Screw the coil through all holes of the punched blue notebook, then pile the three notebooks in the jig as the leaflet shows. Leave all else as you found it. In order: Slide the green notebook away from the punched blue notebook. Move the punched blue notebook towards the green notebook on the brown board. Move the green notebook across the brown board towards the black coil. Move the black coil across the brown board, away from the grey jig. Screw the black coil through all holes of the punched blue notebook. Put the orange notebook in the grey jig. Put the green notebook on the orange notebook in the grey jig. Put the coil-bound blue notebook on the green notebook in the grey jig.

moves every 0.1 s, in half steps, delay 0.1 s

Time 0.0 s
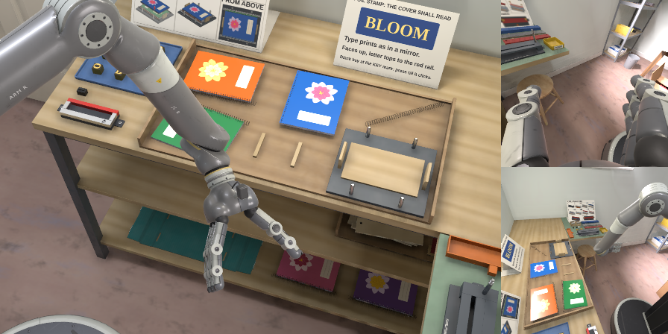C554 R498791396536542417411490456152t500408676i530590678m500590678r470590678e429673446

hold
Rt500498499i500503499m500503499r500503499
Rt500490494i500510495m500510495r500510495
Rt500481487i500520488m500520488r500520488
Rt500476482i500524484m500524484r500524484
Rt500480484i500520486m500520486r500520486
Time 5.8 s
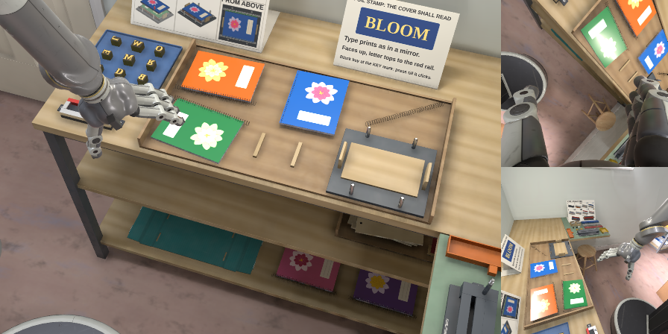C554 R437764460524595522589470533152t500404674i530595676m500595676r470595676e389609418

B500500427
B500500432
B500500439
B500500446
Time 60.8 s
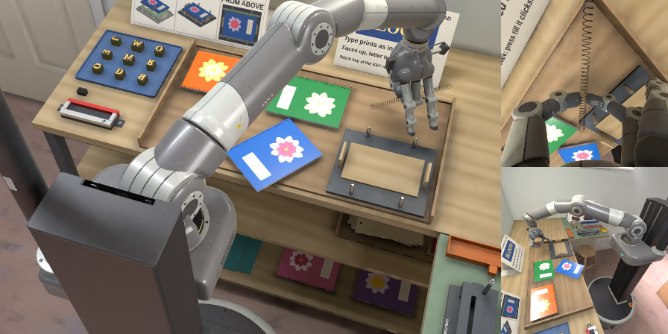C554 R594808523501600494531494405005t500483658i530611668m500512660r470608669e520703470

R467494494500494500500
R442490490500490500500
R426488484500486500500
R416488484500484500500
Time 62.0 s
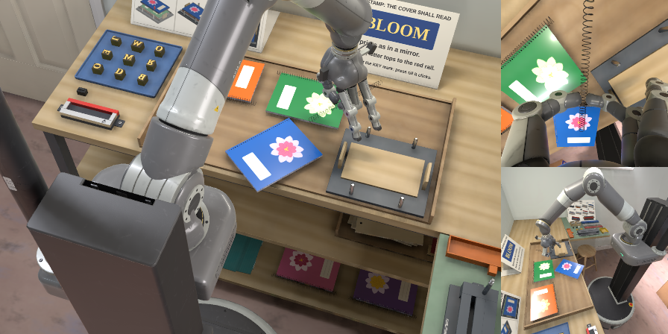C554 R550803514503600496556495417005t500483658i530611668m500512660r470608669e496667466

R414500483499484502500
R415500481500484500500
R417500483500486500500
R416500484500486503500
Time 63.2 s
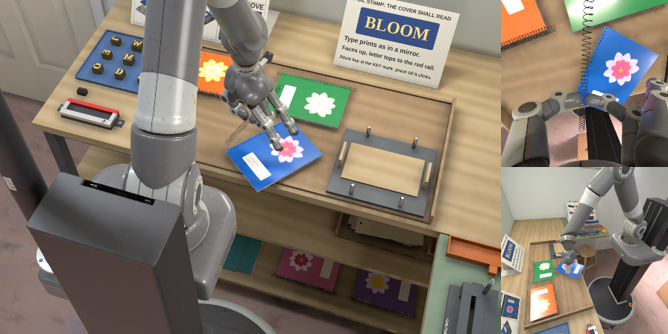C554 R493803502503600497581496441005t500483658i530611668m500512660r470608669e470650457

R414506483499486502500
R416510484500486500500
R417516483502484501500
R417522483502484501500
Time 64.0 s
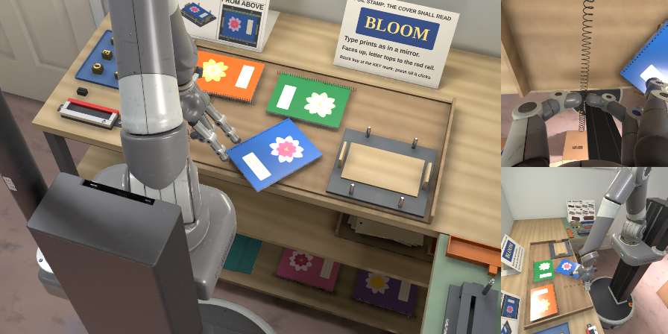C554 R456811495504600498592496461005t500483658i530611668m500512660r470608669e451650458

R443542488502490501500
R465538493
R487534497
R497528500
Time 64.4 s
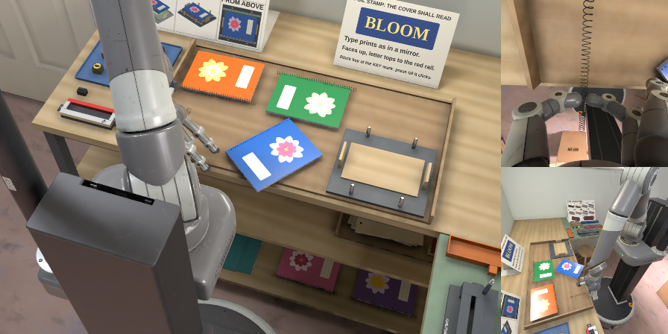C554 R444820492504600499595496468005t500483658i530611668m500512660r470608669e442656464

R500520500
R500512500
hold
R500502500
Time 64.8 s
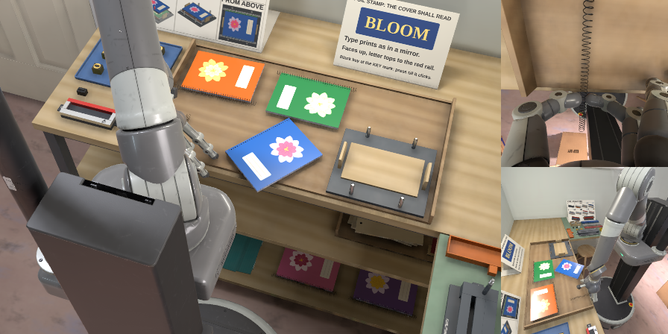C554 R444825492503600499595496468005t500483658i530611668m500512660r470608669e442660467

hold
hold
hold
Rt500501500m500498499
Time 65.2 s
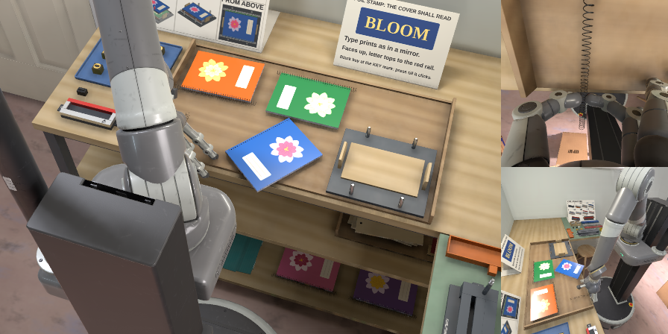C554 R444825492503600499595497468005t500483658i530611668m500512660r470608669e442660467

Rt500501500m500499500
Rt500498500m500502500
Rt500497500m500503500
Rt500495500m500505500
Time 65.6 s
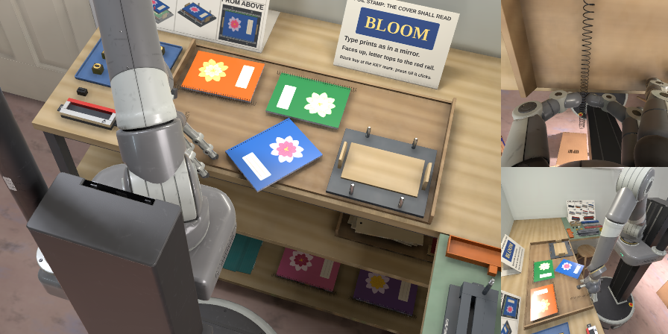C554 R444825492503600499595497468006t500483658i530611668m500513660r470608669e442660467

Rt500493500i500506495m500509500r500508495
Ri500510492r500512492
Ri500511491r500513491
Ri500508493r500509493
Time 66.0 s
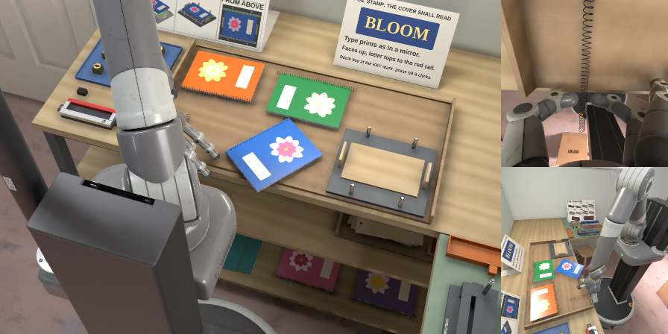C554 R444825492503600499595497468021t500476658i530617663m500521660r470617663e442660468

Ri500505496r500505496
Rr500503497
Ri500502499
hold
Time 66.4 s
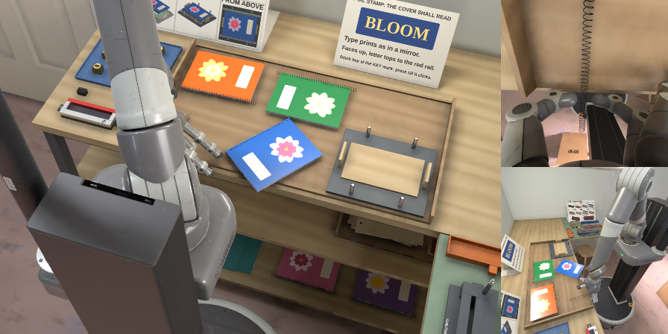C554 R444825492503600499595497468023t500475658i530625657m500522660r470623658e442660468

Rr500501499
R501498498
R501494498
R502488501
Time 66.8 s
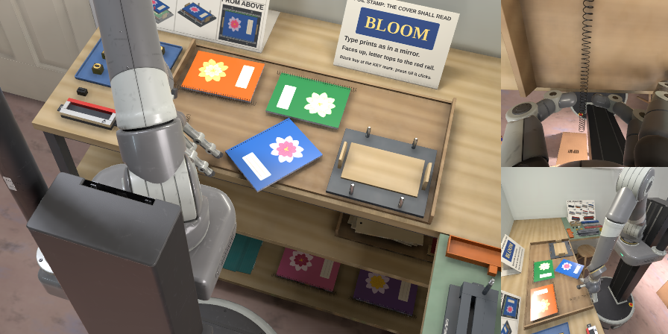C554 R444825492503600499595497468024t500475658i530623658m500522660r470624657e442660467

R500482503
R502472507i500502498
R504458514
R508444522e519466467
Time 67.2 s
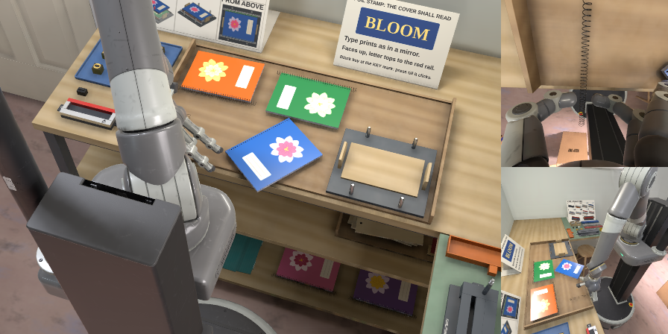C554 R444820493503600499595497468024t500475658i530623658m500522660r470624657e443657464

R510436529
R510444526
R505460519
R503476512
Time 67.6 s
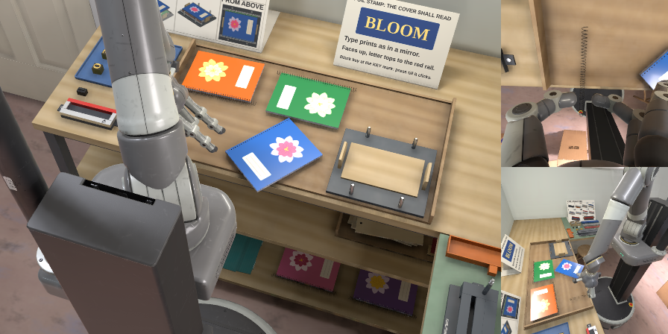C554 R446807499503600499595497468024t500475658i530623659m500522660r470624657e446650456

hold
hold
hold
hold
R503500500
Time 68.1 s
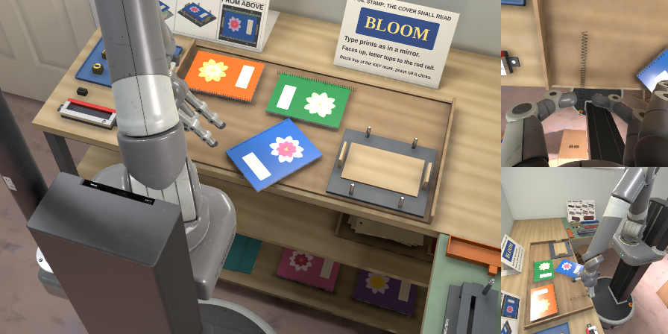C554 R447805500503600499595497468024t500475658i530623659m500522660r470624657e447648455

B495500501
R500500500 B487500501
B477500500
B469500500
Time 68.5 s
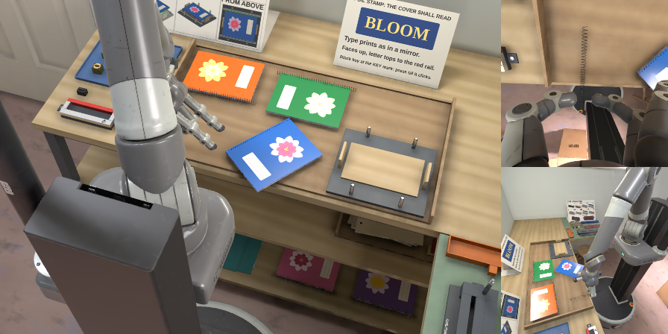C554 R445805497503600499595497468024t500475658i530623659m500522660r470624657e446648452

B461500500
B453500500
B446500500
R500498497 B441500501
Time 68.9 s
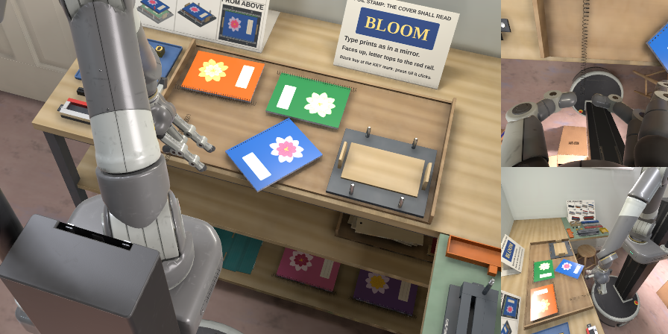C554 R439805479503600499595497468024t500475658i530623659m500522660r470624657e440648437

B437500501
B434500500
B432500500
B432500500
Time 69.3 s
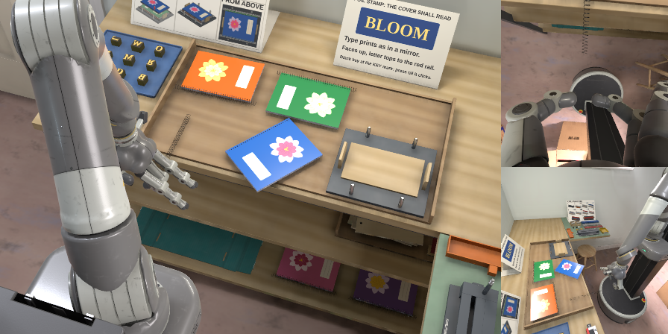C554 R430805452503600499595497468024t500475658i530623659m500522660r470624657e432648410

B433500500
B435500500
B439500501
B444500501
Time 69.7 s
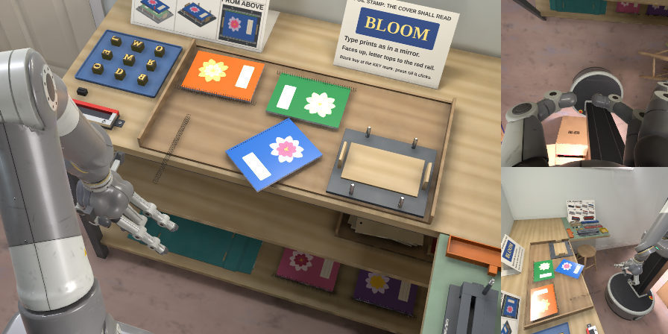C554 R421805424503600499595497468024t500475658i530623659m500522660r470624657e422648382

B449500500
B456500500
B464500500
B473500500
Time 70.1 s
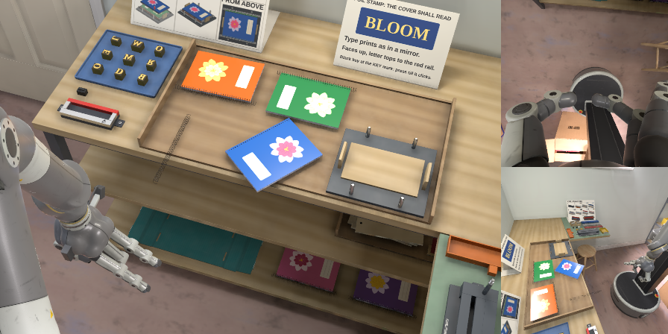C554 R414805404503600499595497468024t500475658i530623659m500522660r470624657e415648361

B481500500
B490500500
hold
hold
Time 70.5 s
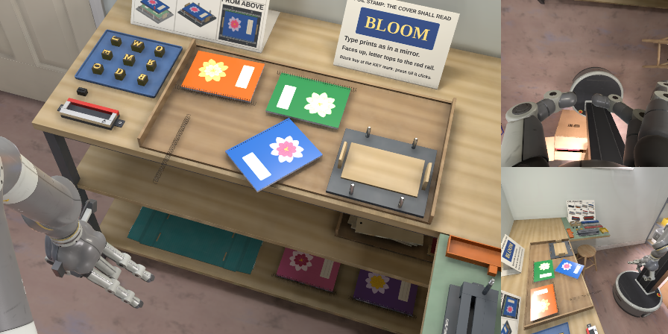C554 R411805397503600499595497468024t500475658i530623659m500522660r470624657e412648352

hold
hold
hold
hold
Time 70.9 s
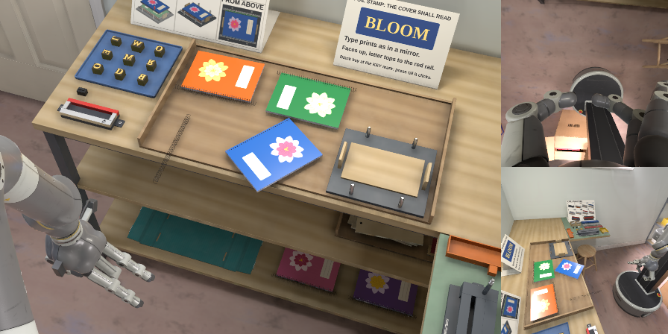C554 R411805397503600499595497468024t500475658i530623659m500522660r470624657e412648352

Rm500501501
Rt500491509i500497502m500510508r500495504
Rt500471519i500486510m500532519r500484512
Rt500445520i500475516m500550519r500473518
Rt500443511i500479513m500556510r500472517
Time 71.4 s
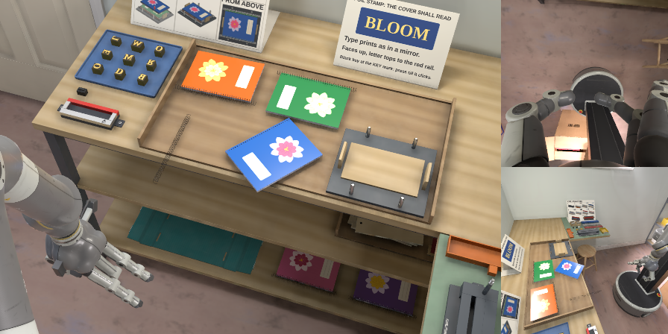C554 R411805398503600499595497468042t500467666i530616664m500533669r470619661e412648352

Rt500460501r500479511
Rt500478496i500498500r500489505
Rt500490497i500504497m500507498
Ri500505496
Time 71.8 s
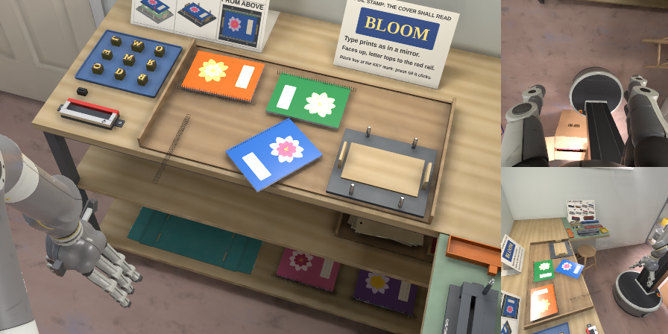C554 R411805398503600499595497468151t500413678i530590680m500587679r470592677e412648352

R502500504503500500500t500503499i500497497m500497499r500494500
R506500518508500496500t500511499i500490497m500489499r500487500
R513500536516502492500r500488500
R520502559531502486500t500510499i500495497m500489499r500488500
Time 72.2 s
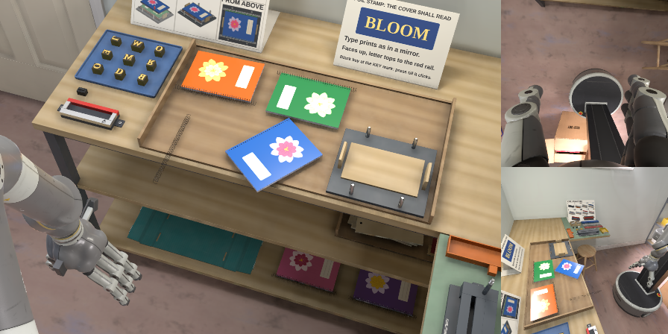C554 R412805399504600502595496468148t500413677i530583681m500584679r470584678e411648352

R527502575542502482500t500508500i500491499m500488500r500488500
R528502581544502484500t500507500i500488500m500488500r500488500
R527502582542504482500t500507500i500488500m500487500r500488500
R530502585545504482500t500507500i500488500m500488500r500488500
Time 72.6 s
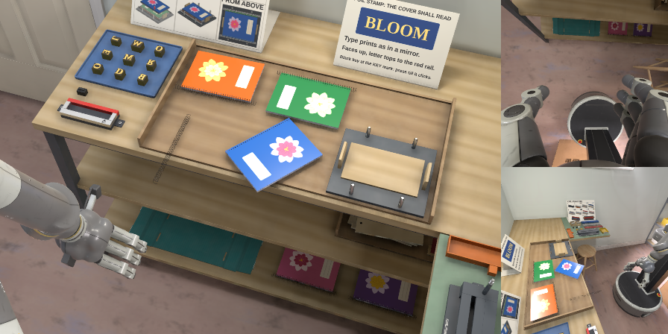C554 R418806415515595528594496466122t500424676i530572678m500569678r470569678e398652352

R529502589549502480500t500507500i500488500m500488500r500488500e364586507
R530502590550502479500t500508499i500488500m500487500r500488500e364608510
R529500592547502479500t500509499i500488500m500488500r500488500e391610515
R532502592547504479500t500510499i500488500m500488500r500488500e420614526
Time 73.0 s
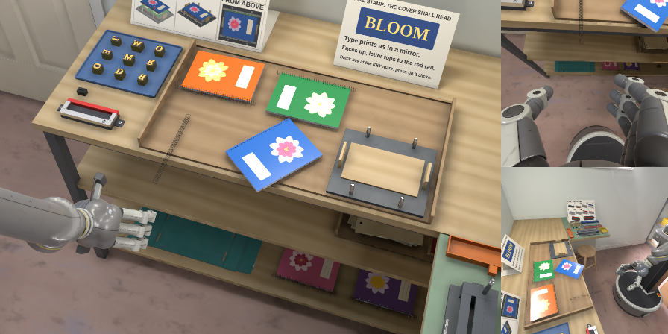C554 R424806435527578556592496462100t500431676i530558678m500555678r470555678e373668355

R532504592550504479500t500510500i500488500m500488500r500488500e447616537
R532506592550502479500t500511500i500488500m500488500r500488500e471616546
R533506593550504479500t500511500i500488500m500488500r500488500e495616555
R535508594552504480500t500511500i500488500m500490500r500489500e519614563
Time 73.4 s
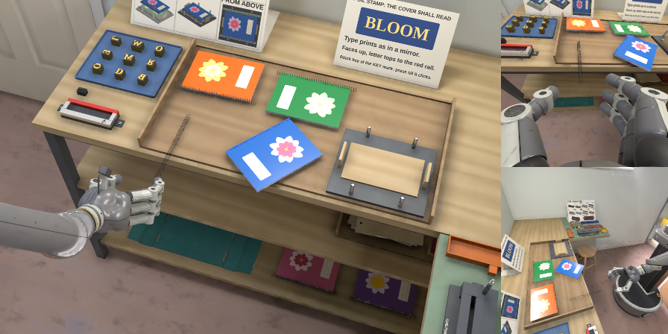C554 R431806456538550578591496458075t500442676i530544678m500541678r470541678e363691363

R536510593549502480500t500512500i500495500m500495500r500495500e541614568
R534514583543502481500t500512500i500495500m500496500r500496500e544616558
R530520572538504484500t500512500i500496500e533622539
R517534549527502488500t500512500
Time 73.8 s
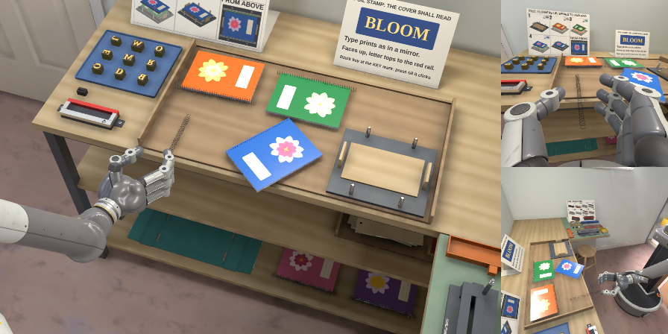C554 R438807477544514588589499455054t500455676i530534678m500532678r470532678e370715376

R509550525515500494500t500504500m500497500r500497500
R505556509m500500501r500499500
R505556504t500502500i500499500m500499500
R503548502t500511498i500494499m500496499r500496499
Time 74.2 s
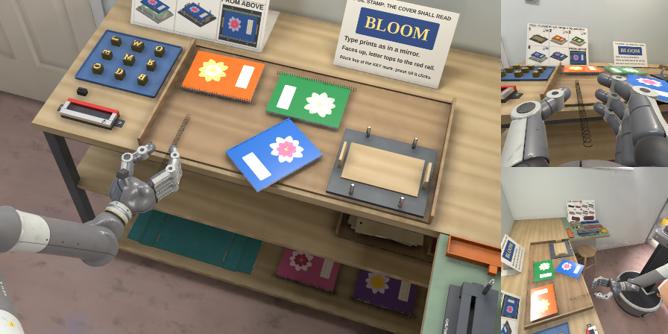C554 R441816484546500589589500454043t500463676i530531678m500530678r470529678e374734380

R502538501t500505500i500501500m500501500r500501500
R500524500i500501500
R501516498
Rm500501500
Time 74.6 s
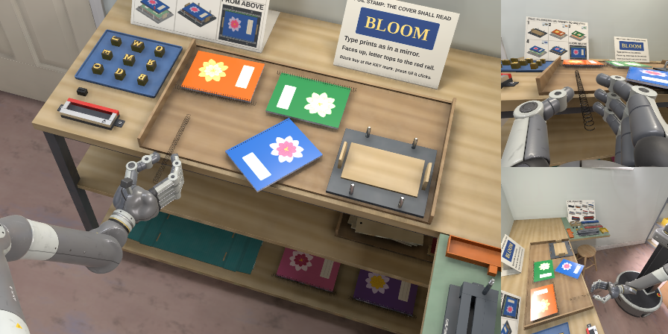C554 R441825484546500589589500454037t500468675i530529678m500529678r470529678e377742380

R500502500
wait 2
Rt500501500i500499500m500498500r500499500
Rt500505500i500495500m500495500r500495500
hold
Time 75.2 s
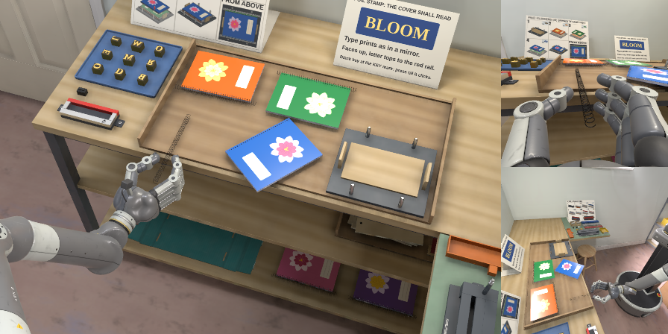C554 R441825485546500589589500454038t500468676i530530678m500530678r470530678e377742380

Rt500505500m500495500r500495500
Rt500505500i500495500m500495500r500495500
Rt500505500m500495500r500495500
Ri500496500m500495500r500495500
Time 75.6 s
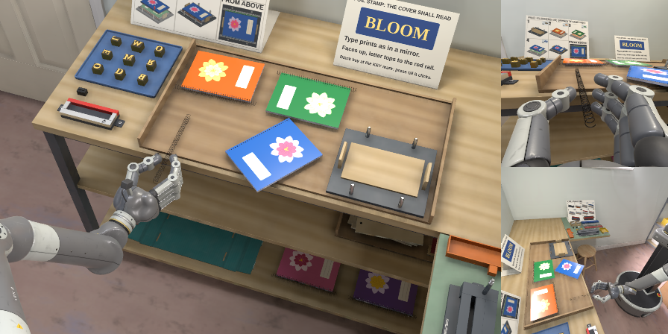C554 R441825485546500589589500454026t500474676i530524678m500524678r470524678e377742380

Rt500504500i500495500m500495500r500495500
Rt500504500m500495500r500495500
Rt500504500i500495500m500495500r500495500
Rt500504500i500495500m500495500r500495500
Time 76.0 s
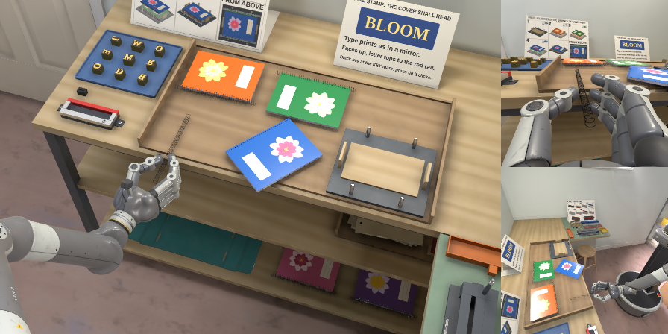C554 R441825485546500589589500454016t500478676i530519678m500518678r470518678e377742380

Rt500504500i500495500m500495500r500495500
Rt500504500i500495500m500495500r500495500
Rt500499500i500495500m500499500r500495500
Ri500495500m500500499r500495500
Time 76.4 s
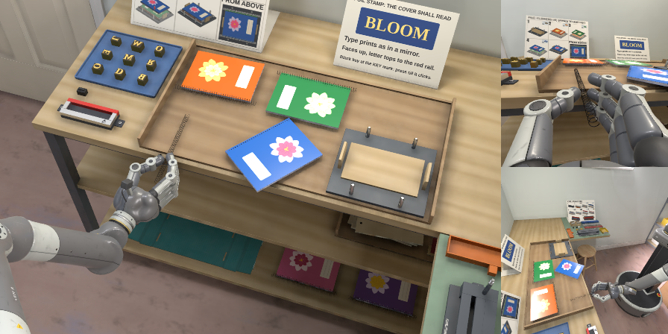C554 R441825485546500589589500454010t500481676i530514678m500515679r470512678e377742380

Ri500495500r500495500
Ri500495500
Rt500504499i500500499m500497499r500500499
Rt500507498i500500499m500495499r500499499
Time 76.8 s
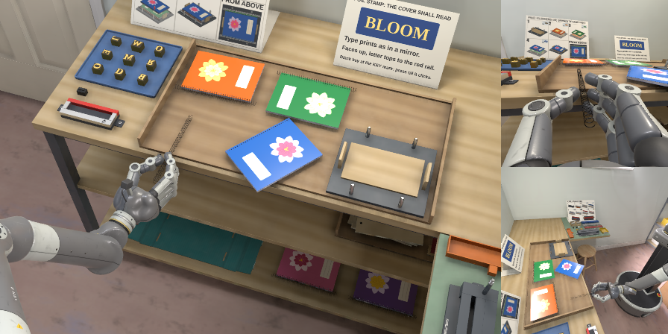C554 R441825485546500589589500454012t500480676i530508678m500515678r470507678e377742380

R500498500t500508498i500500499m500494499r500499499
R500494500
R500486500m500493498
R500478500
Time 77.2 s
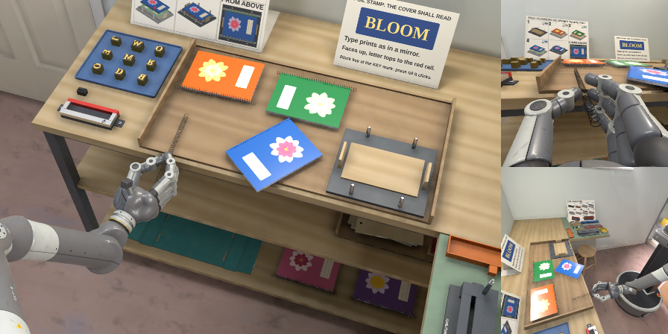C554 R441825485546500589589500454009t500483675i530508677m500515679r470507677e377742380

R500474500i500499499m500492497r500499499
R501476498
R500480500
R499486502
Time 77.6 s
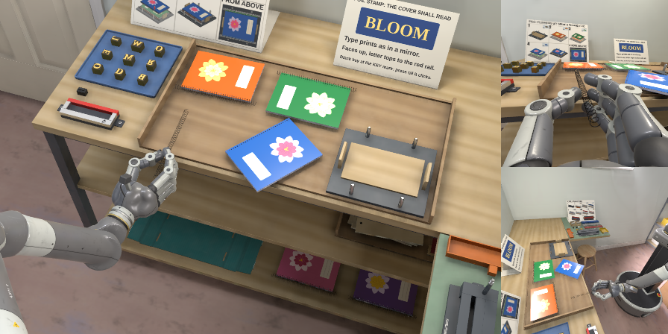C554 R441819484546500589589500454008t500483676i530507676m500515679r470506676e375737380

R500492500
hold
hold
R500500497498504496500
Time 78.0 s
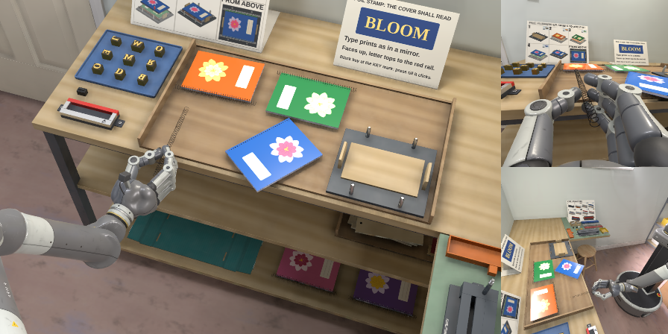C554 R441818484546500589589500454008t500483676i530507676m500515679r470505676e375736380

R498500493495510493500
R496498486492518488500
R494498482488524486500
R495498481485526483500
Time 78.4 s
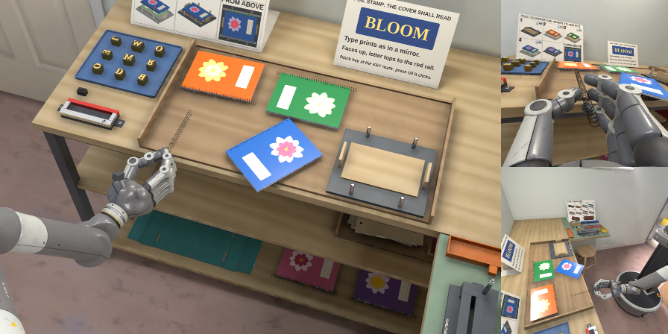C554 R441818482554501584584491446008t500483676i530507676m500515679r470505676e374734380

R496500479486528482500
R498500480486528482500
R495500481485528483500
R496498482486528482500
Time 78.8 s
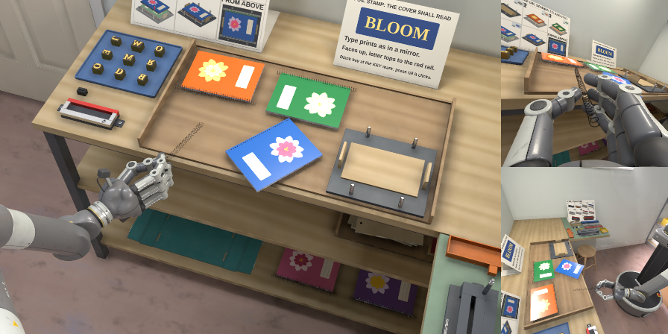C554 R440818477570501571569474432008t500483676i530507676m500515679r470505676e374733380

R496498482486528482500
R496500482485528483500
R498500480486528482500
R498502480488526483500
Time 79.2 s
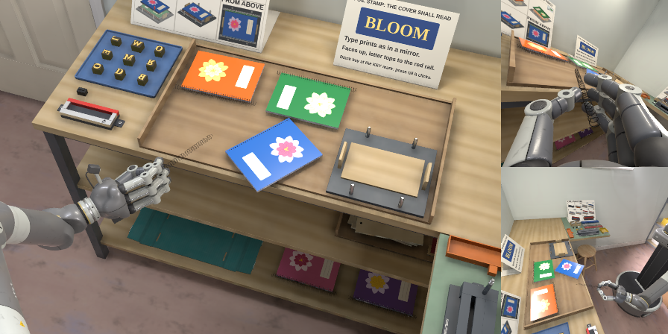C554 R440817473584497555549458423008t500483676i530507676m500515679r470505676e376735381

R498502483488526483500
R502506488490520487500
R505514497493512492500
R509516502
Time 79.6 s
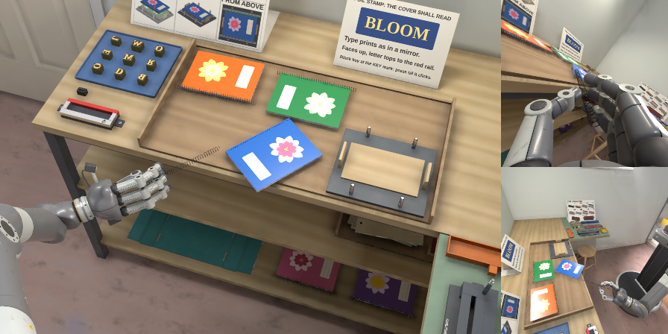C554 R440818469591492540530447421008t500483676i530507676m500515679r470505676e380744382

R512518504
R509514505
R505510504
hold
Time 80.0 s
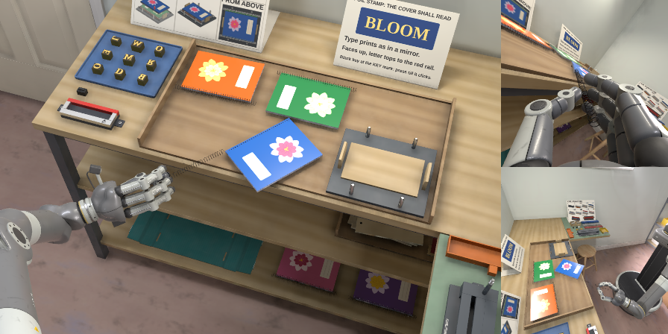C554 R442822470592491539529446421008t500483676i530507676m500515679r470505676e383750382

Rt500504499i500500501m500491497
hold
hold
hold
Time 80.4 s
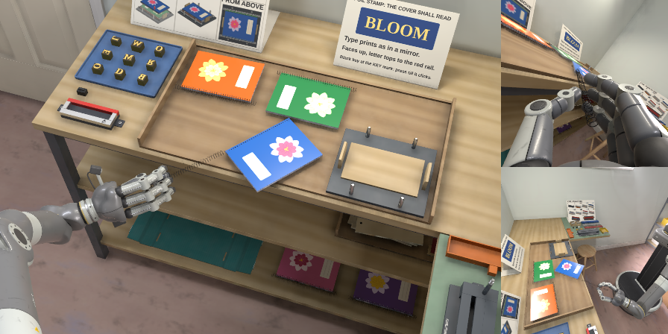C554 R442822470591491539529446421008t500482676i530507677m500514679r470505676e384751382

R502502501
R504502501
R507504501500498500500
R509506502501496498500
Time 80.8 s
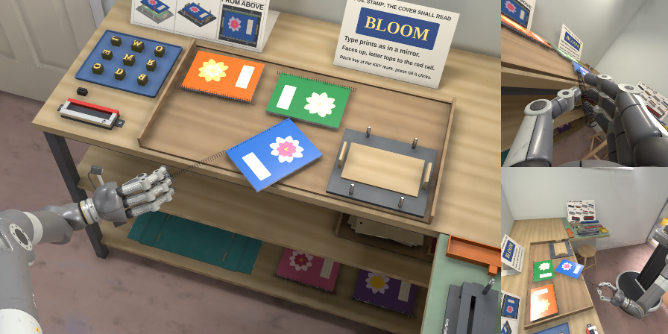C554 R442823470591491540529446421008t500482676i530507677m500514679r470505676e384751382

R507506501
R506504499500498500500
hold
hold
